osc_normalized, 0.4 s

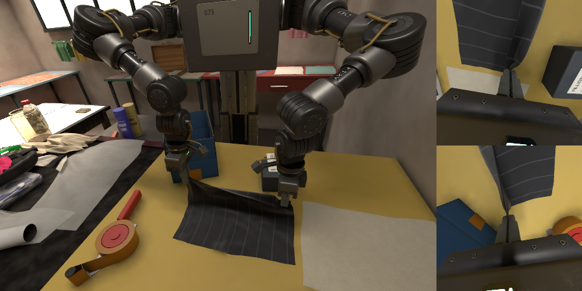R 498 -100 922, -1 -1 -100, 100 -8 -1, 2. L 518 210 884, 0 0 -100, -100 8 0, 3. Base. Camera 957 141 1366, -81 -22 -54, -20 98 -8

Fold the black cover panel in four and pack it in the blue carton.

[0.159, -0.015, -0.102, 0.000, 0.000, 0.000, 1.00, 0.106, 0.003, -0.077, 0.000, 0.000, 0.000, 0.97, 0.000, 0.000, 0.000]
